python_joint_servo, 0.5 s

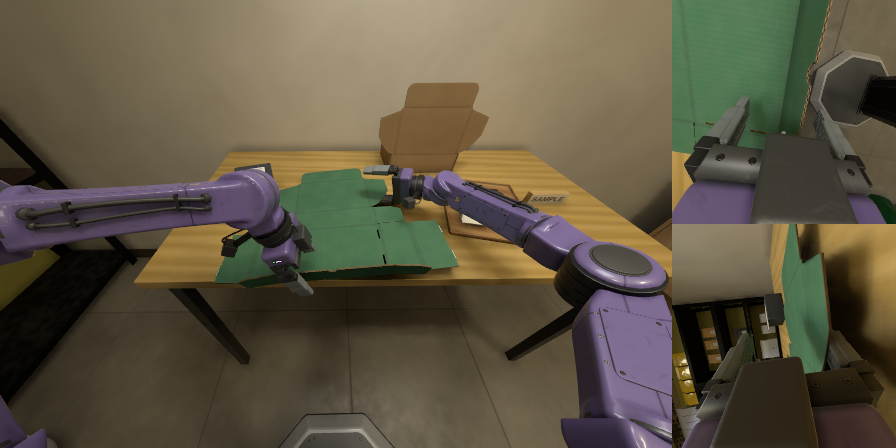R joints 96 39 73 63 15 -47 4, 718 -120 71, 43 88 -21, 4 -25 -97, 94. L joints 134 42 64 119 -37 -72 -4, 416 56 64, 9 -31 -95, -100 -1 -9, 94. Torso joints 494. Base. Head -1 43. Camera 132 -2 456, 73 -1 -68, -2 -100 0
right.servo_j([1.672, 0.674, 1.275, 1.101, 0.263, -0.824, 0.062])
right.gripper.move(0.094)
left.servo_j([2.334, 0.728, 1.119, 2.084, -0.645, -1.264, -0.062])
left.gripper.move(0.094)
torso.move(0.494)
base.move(0.000, 0.000, 0.000)
head.move(-0.018, 0.754)

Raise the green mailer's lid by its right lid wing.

right.servo_j([1.673, 0.672, 1.275, 1.098, 0.263, -0.825, 0.064])
left.servo_j([2.212, 0.659, 1.055, 1.943, -0.582, -1.377, -0.132])
